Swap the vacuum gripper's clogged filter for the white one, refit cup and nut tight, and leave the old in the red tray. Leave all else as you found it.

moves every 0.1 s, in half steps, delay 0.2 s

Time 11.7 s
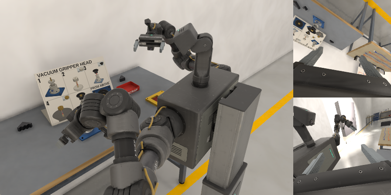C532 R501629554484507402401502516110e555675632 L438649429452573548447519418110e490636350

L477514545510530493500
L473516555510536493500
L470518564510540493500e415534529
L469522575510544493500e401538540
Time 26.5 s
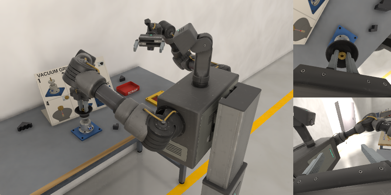C532 R501629554484507402401502516110e555674632 L420711550500600500592500462022e435627492

L497494497500370500500e503494501
L499494498500378500500e503496501
L499494498500406500500
L499494498500440500514
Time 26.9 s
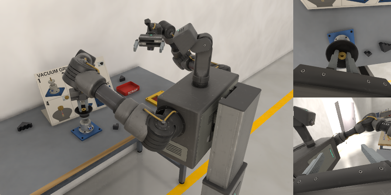C532 R501629555484507402401502516110e555675632 L419711550500600500590500543022e435627491

L499494498500472500509
hold
hold
L502500499500508500504
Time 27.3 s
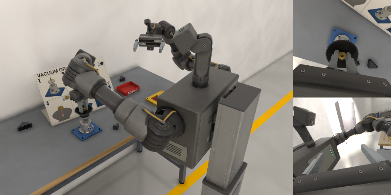C532 R501629554484507402401502516110e555675632 L419711550500600500561500579026e435628491

L500500500500548500500
L500500500500592500500e512476505
L500500500498620501500
L502500499498628501500
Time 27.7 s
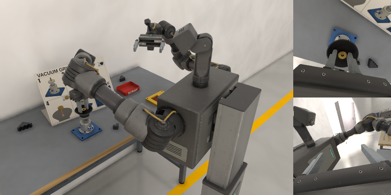C532 R501629554484507402401502516110e555675632 L419710550500600500568500574032e435627491

L502500499500628500500
L499500498500630500500e504490499
L499500498500628500500e499498498
L500500500500628500500e497504499
